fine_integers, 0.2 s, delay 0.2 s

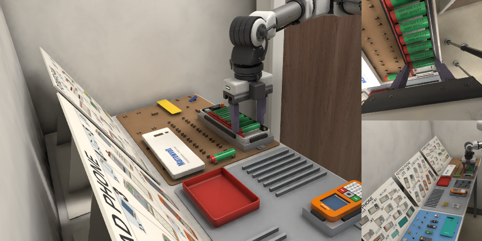R 524 -143 50, 1 0 -100, -91 -41 -1, 65. Base. Camera 670 556 405, 3 -90 -43, -99 2 -10
52352,-14304,5025,-26399,16976,-84,6495,0,0,0

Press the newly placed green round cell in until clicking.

52365,-14309,5421,-26410,16981,-78,7890,0,6,1
